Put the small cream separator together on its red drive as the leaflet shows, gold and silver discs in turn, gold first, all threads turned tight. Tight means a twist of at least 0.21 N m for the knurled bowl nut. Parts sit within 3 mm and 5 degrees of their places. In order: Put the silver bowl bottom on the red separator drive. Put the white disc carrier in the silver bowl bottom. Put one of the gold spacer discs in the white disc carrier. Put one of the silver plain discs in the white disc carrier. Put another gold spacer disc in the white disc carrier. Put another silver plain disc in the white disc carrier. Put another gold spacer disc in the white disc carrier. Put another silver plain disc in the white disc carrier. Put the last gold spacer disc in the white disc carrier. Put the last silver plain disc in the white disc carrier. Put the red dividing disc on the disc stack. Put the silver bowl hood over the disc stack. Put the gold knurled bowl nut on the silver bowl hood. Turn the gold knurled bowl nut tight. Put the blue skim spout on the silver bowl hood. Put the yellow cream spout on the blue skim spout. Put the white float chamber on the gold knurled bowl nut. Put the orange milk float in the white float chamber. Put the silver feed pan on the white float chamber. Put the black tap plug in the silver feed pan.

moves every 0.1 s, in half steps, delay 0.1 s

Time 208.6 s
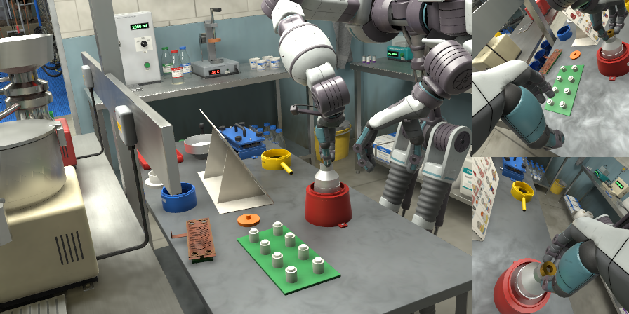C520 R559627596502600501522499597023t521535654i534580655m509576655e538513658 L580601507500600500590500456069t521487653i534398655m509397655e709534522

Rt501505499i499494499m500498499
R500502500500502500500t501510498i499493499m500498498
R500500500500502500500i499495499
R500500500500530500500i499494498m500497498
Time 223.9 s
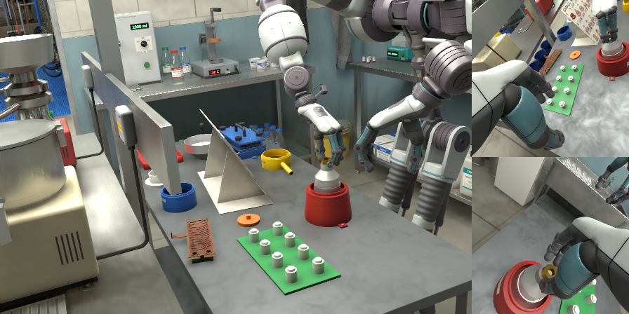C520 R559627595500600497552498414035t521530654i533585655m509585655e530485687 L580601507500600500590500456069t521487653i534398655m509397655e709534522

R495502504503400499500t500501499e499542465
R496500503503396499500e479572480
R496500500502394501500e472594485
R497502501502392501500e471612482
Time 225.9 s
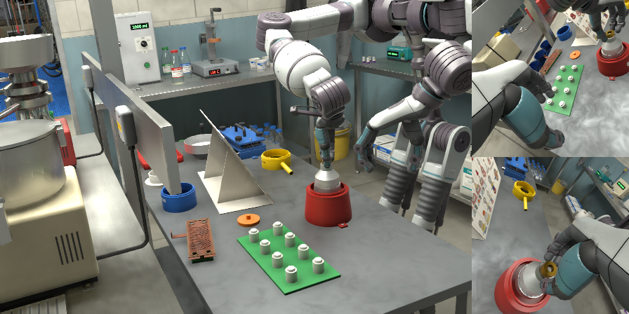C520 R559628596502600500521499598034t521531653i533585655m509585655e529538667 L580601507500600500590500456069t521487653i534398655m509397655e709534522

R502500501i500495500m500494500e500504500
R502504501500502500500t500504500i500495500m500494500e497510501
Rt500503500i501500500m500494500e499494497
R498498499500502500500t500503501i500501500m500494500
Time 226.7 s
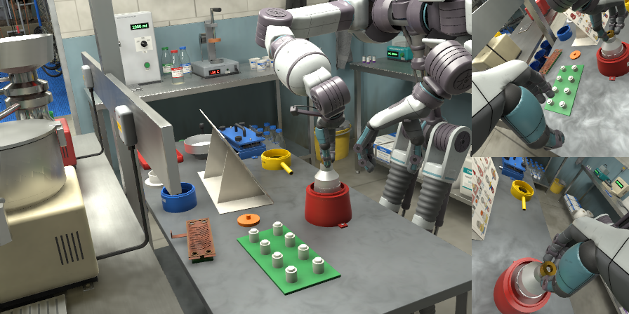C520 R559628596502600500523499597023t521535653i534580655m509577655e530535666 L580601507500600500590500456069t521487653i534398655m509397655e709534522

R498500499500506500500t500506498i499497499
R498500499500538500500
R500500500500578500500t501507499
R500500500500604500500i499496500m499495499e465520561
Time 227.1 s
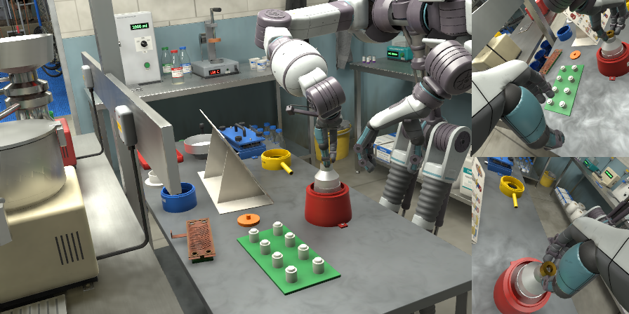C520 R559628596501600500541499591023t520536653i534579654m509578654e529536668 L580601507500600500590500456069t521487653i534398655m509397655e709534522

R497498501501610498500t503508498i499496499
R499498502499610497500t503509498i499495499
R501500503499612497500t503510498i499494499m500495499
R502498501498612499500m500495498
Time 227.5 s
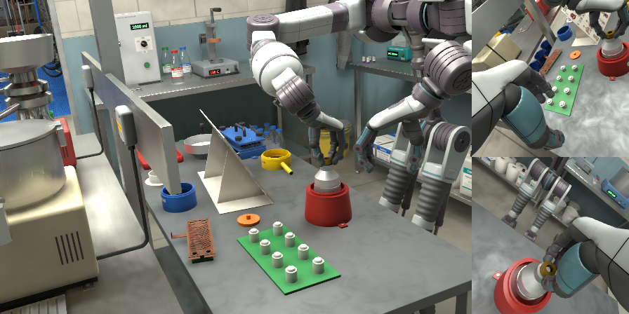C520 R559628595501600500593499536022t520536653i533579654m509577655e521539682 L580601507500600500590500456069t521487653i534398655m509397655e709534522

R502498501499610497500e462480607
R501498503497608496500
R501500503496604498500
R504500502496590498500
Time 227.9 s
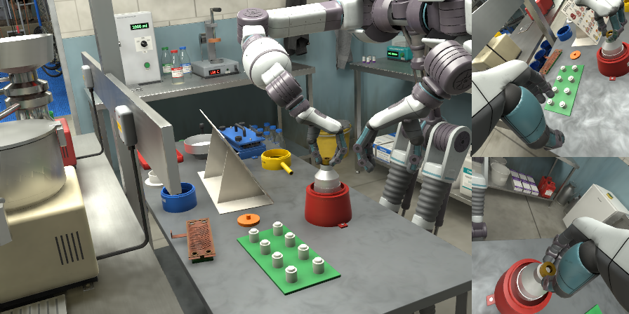C520 R558628595500600500591500459021t520536653i533578655m509576655e513535702 L580601507500600500590500456069t521487653i534398655m509397655e709534522

R506498501499572497500
R506500501499560497500
R506502501498556499500
R506500501500548500500
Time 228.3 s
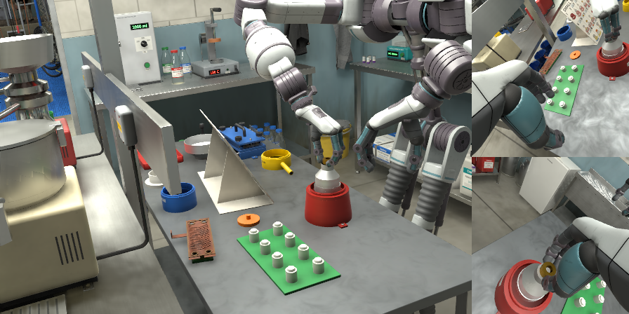C520 R559628595501600500559499419021t519535653i533578655m509576655e513519708 L580601507500600500590500456069t521487653i534398655m509397655e709534522

R506500501500536500500
R506502501500526500500
R506502501500524500500
R504502502500524500500t506511497i500496498e581406410
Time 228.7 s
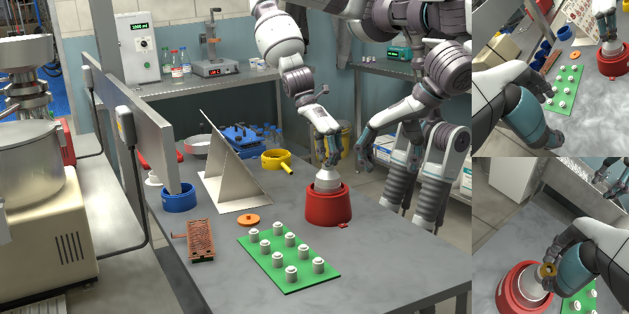C520 R559628595501600499537499407022t518535653i533578655m509576655e523494695 L580601507500600500590500456069t521487653i534398655m509397655e709534522

R502500501500526500500e572426425
R502502501502526501500e550456450
R502502501502526501500e534472466
R502500501501526503500e524482477
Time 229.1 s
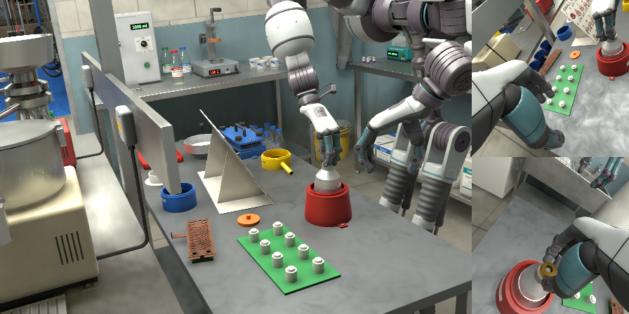C520 R559628595501600499520499402022t519535653i534578654m509576655e535479681 L580601507500600500590500456069t521487653i534398655m509397655e709534522

R502502501500532500500e524482477
R502502501502540501500e530482471
R503502499502546501500e534480466
R504502500502548501500e535482465
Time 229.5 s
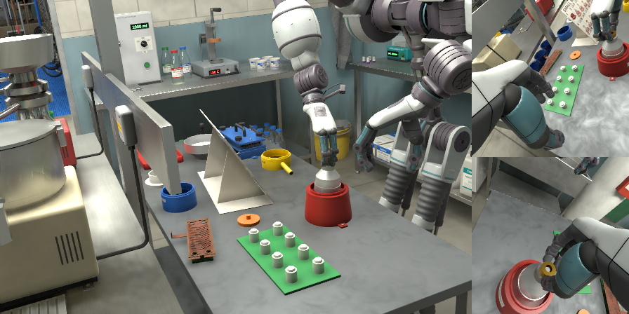C520 R559628595501600499495499400021t521536653i534578654m509575654e540476677 L580601507500600500590500456069t521487653i534398655m509397655e709534522

R504500502502554501500e532488467
R502502501502566501500e524500468
R500502500501578503500e506516476
R503500499502588501500e483544486
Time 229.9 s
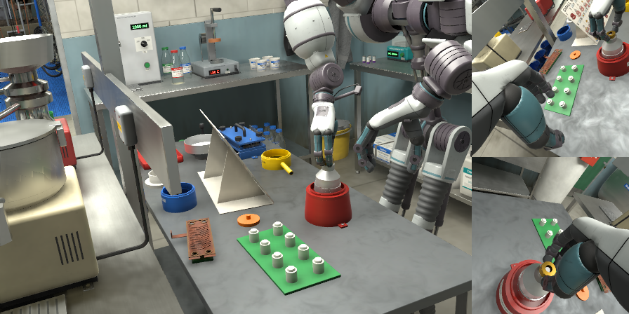C520 R559628595501600499454499411021t521535653i534578654m509576654e545474671 L580601507500600500590500456069t521487653i534398655m509397655e709534522

R504502500502598501500e450582500
R502502501502602501500e429620509
R501500503503600499500e428648511
R502500501503596499500e439666508
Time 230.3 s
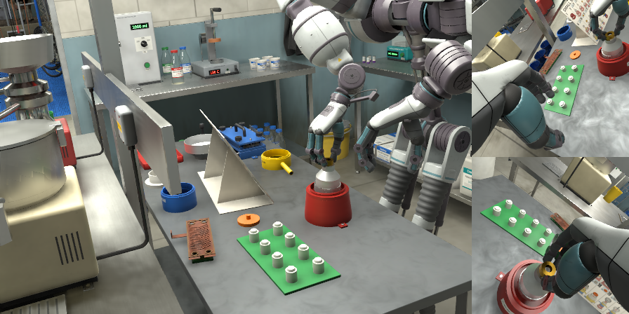C520 R559628595500600499407500462022t521535653i534578654m509576655e536490671 L580601507500600500590500456069t521487653i534398655m509397655e709534522

R503500499504590500500e457672504
R503500499502586501500e473674504
R502500501502564501500e487634502
R502500501502532501500i499494499m500496499
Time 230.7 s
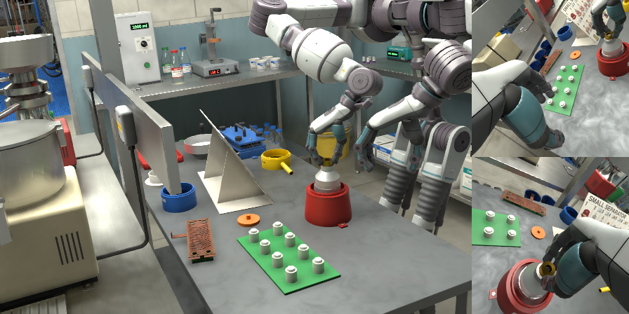C520 R559628595500600500403500524022t521536653i534579654m509576655e526524673 L580601507500600500590500456069t521487653i534398655m509397655e709534522

hold
hold
hold
hold
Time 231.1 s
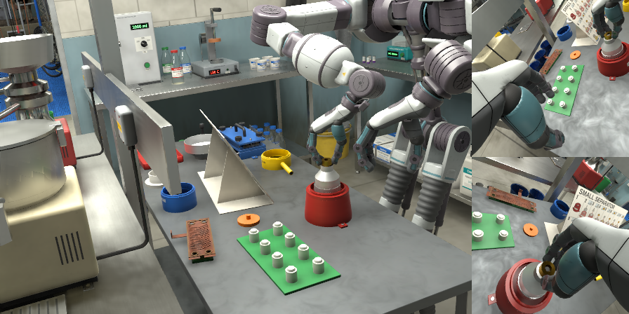C520 R559628596500600501405499532021t522536653i534579655m509576655e526532673 L580601507500600500590500456069t521487653i534398655m509397655e709534522

Rt502507499i499495499m500497499e496514507
Rt501502500i500499500m500499500e494522511
R500500500499498497500t500499500i500501500m500501500
R500502500500490500500
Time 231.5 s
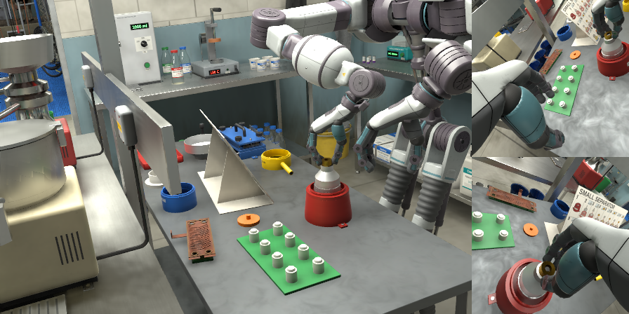C520 R559628596500600501405500531023t522535653i534579655m509576655e525535674 L580601507500600500590500456069t521487653i534398655m509397655e709534522

R500502500500454500500t500499500i500501500m500501500
R502500501500414500500t500499500i500501500m500502500e470470554
R499498502498394499500t500497500i500503500m500504500
R501500503498390499500t500495500i500505500m500508499e464450587
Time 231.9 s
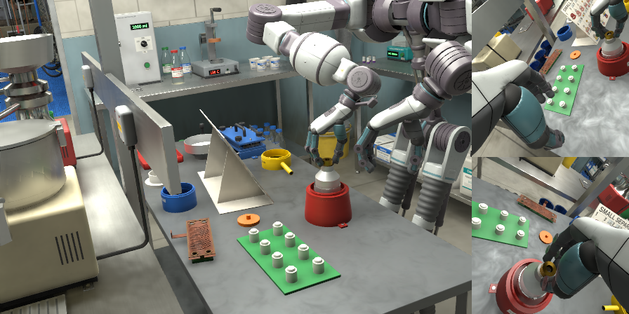C520 R559628595500600501400500490026t521534653i534581655m509579655e522531679 L580602506500600500590500456069t521487653i534398655m509397655e709534522

R499496502496390498500m500509499e468442592
R500498500496390498500t500498500m500506499e471448596
R502502501499390497500t500501500m500501500
R499498502499394497500e488446573
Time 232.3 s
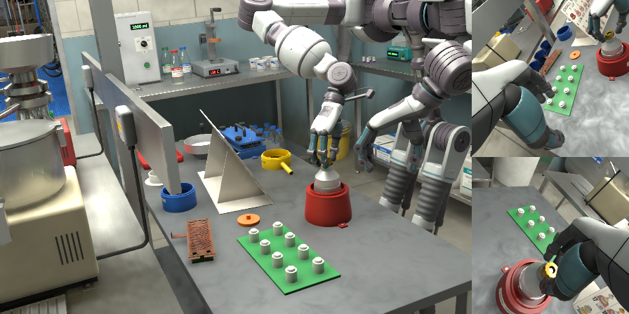C520 R559628595499600501437500422037t521529653i534586655m509587654e516521696 L580602507500600500590500456069t521487653i534398655m509397655e709534522

R497498501497408496500i499499499m500498500e499436543
R497498501497420496500m500499500
R500502500499426497500e532404467
R501498498499426497500
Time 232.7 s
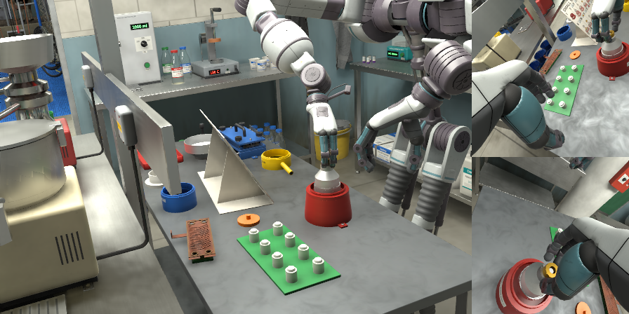C520 R559628596499600500498500400034t521531653i533585654m509586654e515508705 L580601507500600500590500456069t521487653i534398655m509397655e709534522

R499498497499426497500
R497498496499426497500e593396382
R496496498501416498500e574442401
R497498501503406499500e540494431
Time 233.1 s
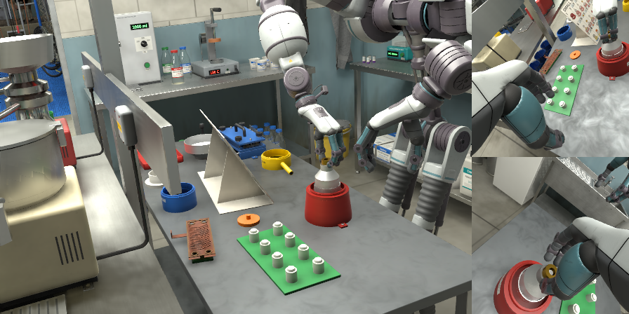C520 R559628595500600498550498414035t521530653i533585654m509586654e530485686 L580601507500600500590500456069t521487653i534398655m509397655e709534522

R495504504503400499500e505538457
R495502502503396499500e484564475
R497502501503394499500e473588483
R496500498502392501500e470604484
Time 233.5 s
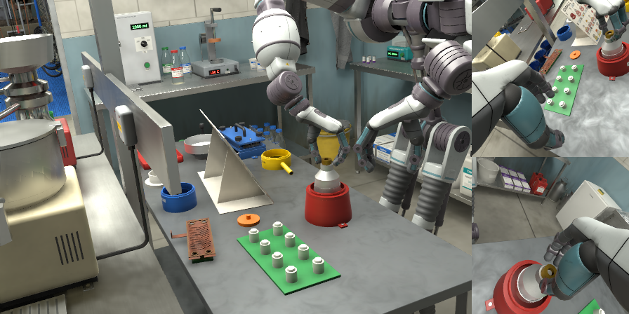C520 R559628596501600498595498470035t522530653i533585654m509586654e532490677 L580602507500600500590500456069t521487653i534398655m509397655e709534522

R496500498502390501500t500501500e477614479
R498504499502390501500e486622472
R497500496501390503500e498616470
R499500497501390503500e506614469
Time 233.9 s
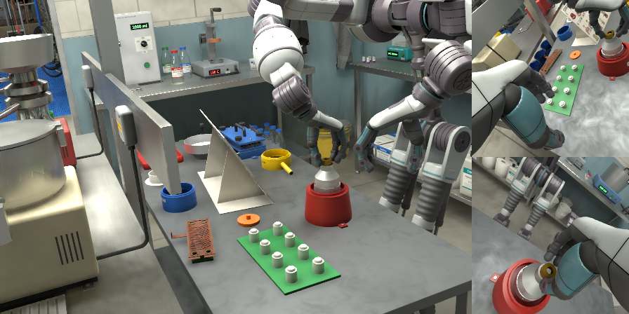C520 R559628596503600498588498547034t522531653i533585654m509585654e527513674 L580601507500600500590500456069t521487653i534398655m509397655e709534522

R501502498501390503500e510610469
R501502498501390503500e513606475
R502500496501418503500e511578483
R501500498502462505500
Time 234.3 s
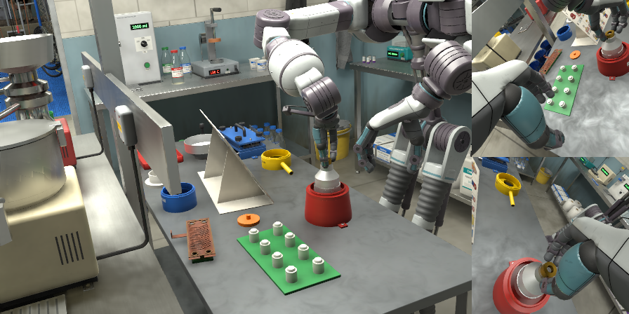C520 R559628596504600500529499596034t522531653i533585654m509586654e528536669 L580601507500600500590500456069t521487653i534398655m509397655e709534522

R500502500
hold
R501500498500500500500i500501500
Rt500503500i500498500m500496500e498512504
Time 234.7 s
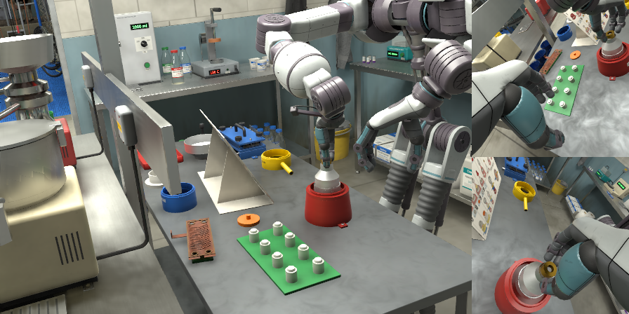C520 R559628596501600501521499598034t522531653i533585654m509586654e529540668 L580601507500600500590500456069t521487653i534398655m509397655e709534522

R503500499500502500500t500505500i500497500m500495500e499522506
Rm500495500e498526508
R500500500500502500500t500504500i500497500m500495500e499522506
Rt500504500i500500501m500495500e499524506
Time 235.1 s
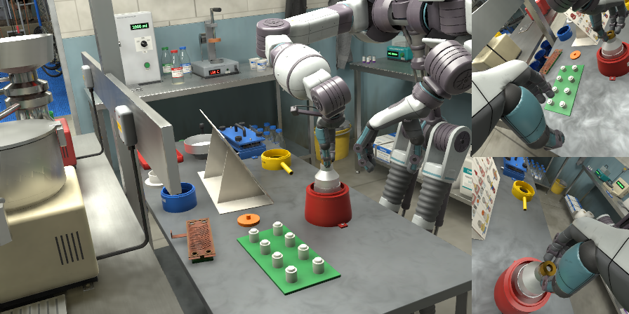C520 R559628595502600500522499598026t522535653i533583654m509580654e529543669 L580601507500600500590500456069t521487653i534398655m509397655e709534522

R500500500500502500500t500499500i500502500m500495500e499524506
Rt500500499i501500500m500499500e499524506
R500502500500502500500t500504499i500497500m500498499e499524506
Rt500509498i499495499m500497498e500518504
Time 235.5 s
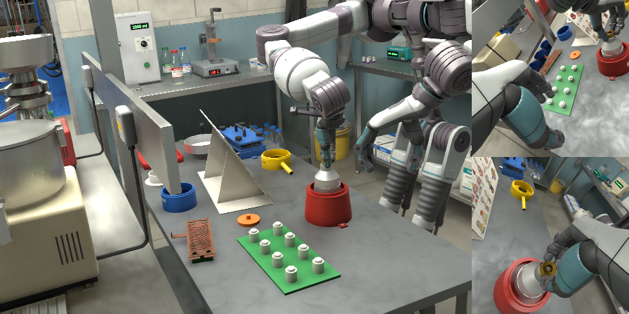C520 R559628596502600501523499597025t522535653i534583655m509577655e529548670 L580601507500600500590500456069t521487653i534398655m509397655e709534522

R500500500500502500500m500496498
R500500500500530500500t501508498i499496499m500495498
R500500500500572500500t501509498i500496499e483512532
R499500502500600500500
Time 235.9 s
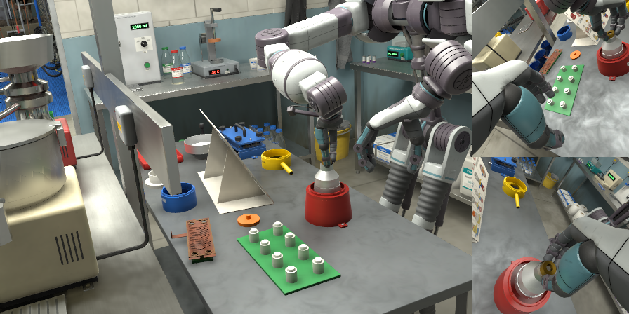C520 R559628595502600500537499593022t521537653i533581654m509577654e528551671 L580601507500600500590500456069t521487653i534398655m509397655e709534522

R497500501500610500500t502509498e465518572
R499500502499612497500e463532589
R499498502499610497500
R501498503499610497500e464532612
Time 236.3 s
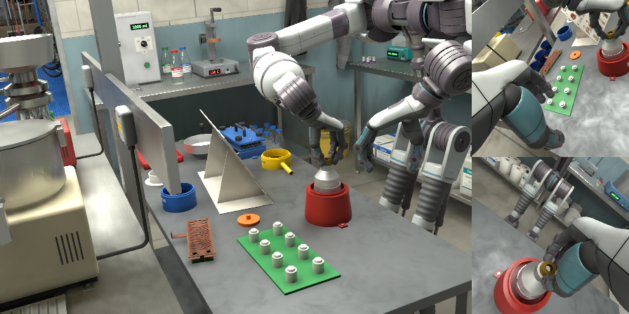C520 R559628595501600500592499539021t520537653i534581654m509577654e522555685 L580601507500600500590500456069t521487653i534398655m509397655e709534522

R502498501499612497500
R504500502499608497500
R504498502496602498500
R504498502496592498500
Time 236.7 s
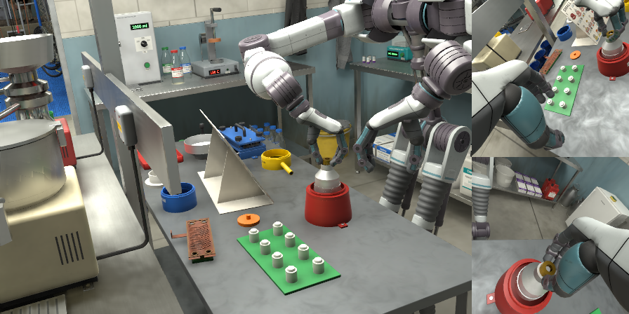C520 R558628595500600501593500463022t520537653i534580654m509577654e515559707 L580601507500600500590500456069t521487653i534398655m509397655e709534522

R506498501496576498500e483454561
R507500499498564499500e484414530
R504500500498558499500t504511498m499495498e486388508
R515500497497544496500e494378481
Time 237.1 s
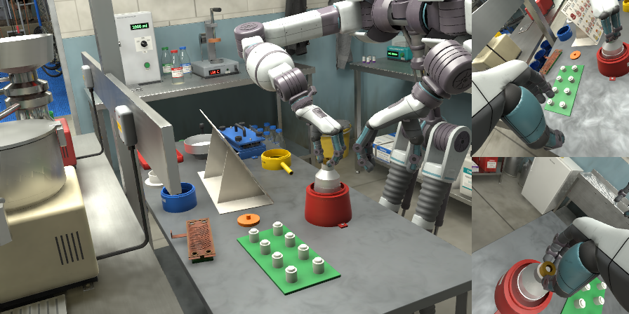C520 R559628595500600500561500421022t520537653i534580654m509577654e511548719 L580601507500600500590500456069t521487653i534398655m509397655e709534522

R526500494497524496500e508358447
R518502496499514497500e526336423
R496504503500514500500t506511497e541332415
R493506505500512500500e547360421
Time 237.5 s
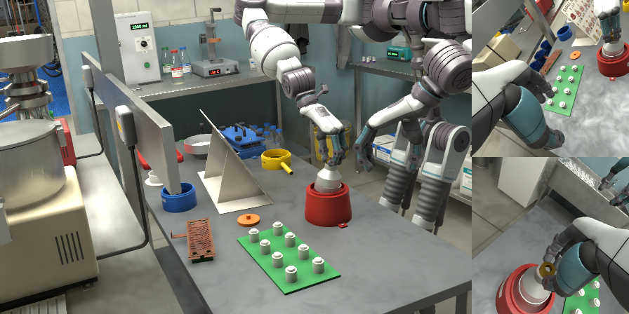C520 R561627595501600499545498411021t519537653i534580654m508576654e513518710 L580601507500600500590500456069t521487653i534398655m509397655e709534522

R498506504500510500500e552388426
R494504503502512501500t505509498i499494499e556404426
R492504502502514501500
R496506503500512500500
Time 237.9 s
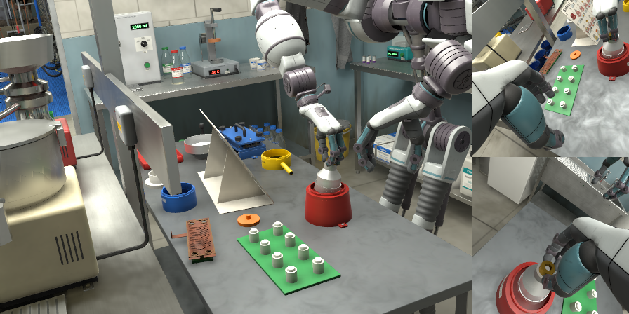C520 R560628595501600499537499407020t521539652i534582655m508575654e523493695 L580601507500600500590500456069t521487653i534398655m509397655e709534522

R499504502500510500500
R496504503502510501500
R496504503502512501500e543462455
R499504502502512501500e537470461
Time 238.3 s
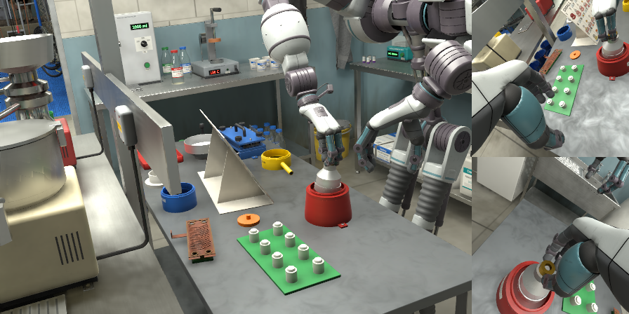C520 R559628595501600499530499405020t521538652i534581655m508575654e531483686 L580601507500600500590500456069t521487653i534398655m509397655e709534522

R500504500499510502500e531476469
R499504502499510502500e521484477
R499502502500512500500t504509498i498494498m500498499e515490485
R500504500502512501500e507496492
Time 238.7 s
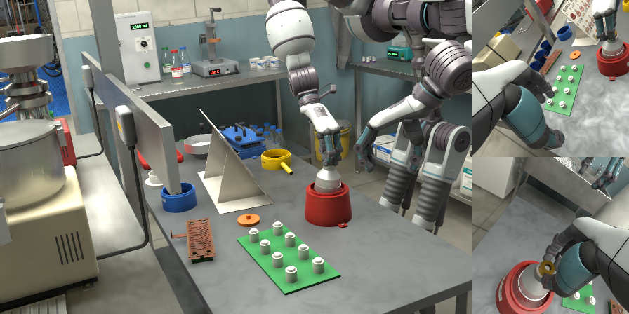C520 R559628595501600499523498403020t522538652i534581655m508575654e537478680 L580601507500600500590500456069t521487653i534398655m509397655e709534522

R500502500502510501500
R502504501500510500500t503506499i499495499m501500500e506496494
R500502500500510500500t503507499m501499500e506498494
R500502500502512501500t503509498i499494499e506498494
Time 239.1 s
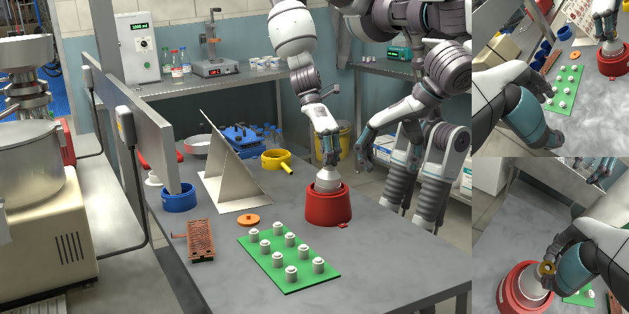C520 R559628595501600499514499401021t522538653i533582654m509576654e538477679 L580601507500600500590500456069t521487653i534398655m509397655e709534522

R502504501502524501500m500498499e512494486
R502502501500538500500e525486475
R499504502500546500500e535480465
R500504500501548503500m499496499e536482463
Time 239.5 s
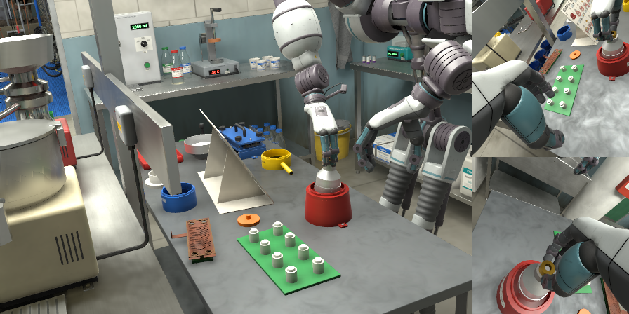C520 R559628595501600499494499400021t522538653i533581655m509577654e540476677 L580601507500600500590500456069t521487653i534398655m509397655e709534522

R500502500502554501500e533490464
R500502500502568501500e524498468
R498502499501580503500e503520477
R500502500501590503500e473550492
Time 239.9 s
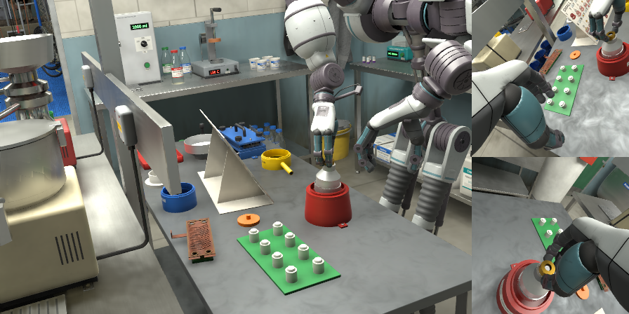C520 R559628595501600499452500412021t522538653i533581655m508576654e546474671 L580601507500600500590500456069t521487653i534398655m509397655e709534522

R500502500502598501500e446588503
R502502501502602501500t502510498e429624509
R500502500502600501500e429650509
R501502498503596499500e439666508
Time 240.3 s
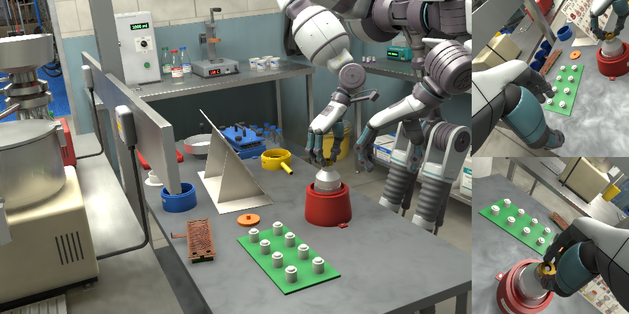C520 R559628595500600499407500464022t521537653i533580655m508577654e536490671 L580601507500600500590500456069t521487653i534398655m509397655e709534522

R501502498503590499500e456672506
R501502498502586501500m500495498e473674504
R498502499501562503500e487628502
hold
